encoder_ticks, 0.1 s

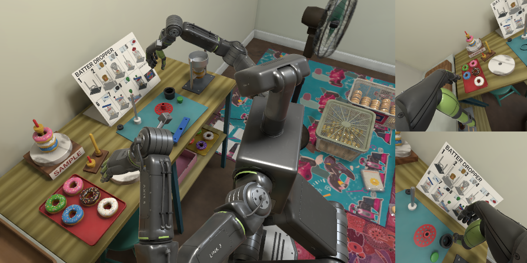R joints 87 56 -55 86 67 -92 29, 567 -364 1023, -6 1 -100, 99 -11 -7, 34, tips 15 23 124, 21 71 125, 4 71 125, -12 72 122, -27 74 110. L joints 125 66 -75 123 96 -101 58, 374 254 1115, 0 0 -100, -100 0 0, 96, tips 15 12 123, 21 -106 124, 4 -106 125, -13 -107 122, -28 -104 102. Torso joints 318. Base. Camera 51 626 1791, 22 -64 -74, -95 -30 -1
3035,2680,1417,3025,2813,996,2381,34,15,23,124,21,71,125,4,71,125,-12,72,122,-27,74,110,3467,2801,1191,3453,3139,900,2705,96,15,12,123,21,-106,124,4,-106,125,-13,-107,122,-28,-104,102,318,0,0,2048

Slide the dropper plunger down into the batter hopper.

3048,2608,1399,3035,2775,998,2443,34,15,22,124,21,71,125,4,71,125,-12,72,122,-27,74,110,3468,2801,1192,3452,3140,899,2705,96,15,12,123,21,-106,124,4,-106,125,-13,-107,122,-28,-104,102,317,0,0,2048
